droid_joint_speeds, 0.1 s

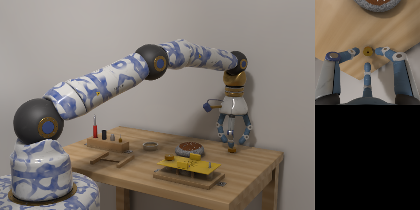R joints 22 64 -1 37 1 79 -37, 658 -237 40, 1 1 -100, 97 26 1, 44, tips 0 -30 146, 26 15 146, -26 15 146. Torso joints 481. Base. Camera -644 -755 454, 83 51 -21, 52 -85 -1

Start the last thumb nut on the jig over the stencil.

[0.00, -0.03, 0.00, 0.05, 0.00, -0.03, 0.00, 0.69, 0.000, 0.000, 0.000, 0.000, 0.000, 0.000, 0.000, 0.000, 0.000, 0.000, 0.000, 0.000, 0.00]
